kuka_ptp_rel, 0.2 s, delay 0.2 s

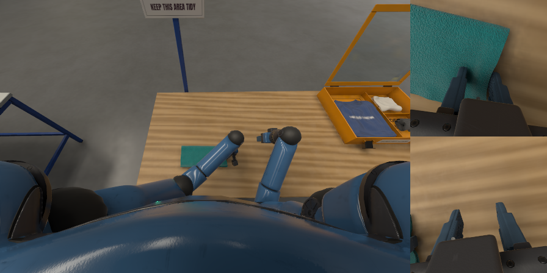R joints 21 -2 128 10 -101 -18, 460 -322 131, 44 1 -90, 2 -100 0, 50. L joints -48 21 80 -6 -106 47, 403 -109 17, 0 14 -99, 1 -99 -14, 35. Torso joints 679. Base. Head 0 60. Camera 97 0 788, 50 0 -87, 0 -100 0

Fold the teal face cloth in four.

L: PTP_REL {A1 0.07, A2 -0.12, A3 0.10, A4 -0.03, A5 0.02, A6 -0.09}
L: GRIP(26.7)
